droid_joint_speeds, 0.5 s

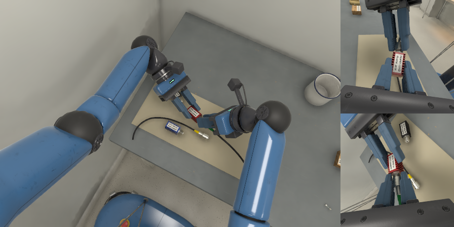R joints -13 18 83 37 -97 144, 513 20 116, -9 59 -80, 79 -44 -42, 17. L joints 5 31 44 59 -105 65, 527 69 100, -31 -85 -42, -94 34 0, 24. Torso joints 762. Base. Camera 268 3 871, 27 14 -95, 48 -88 0

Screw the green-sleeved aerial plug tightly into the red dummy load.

[0.27, 0.43, -1.28, 0.87, -0.12, 0.63, 1.00, 0.00, 0.00, 0.01, 0.00, 0.00, 0.00, 1.00, 0.000, 0.000, 0.000, 0.000]
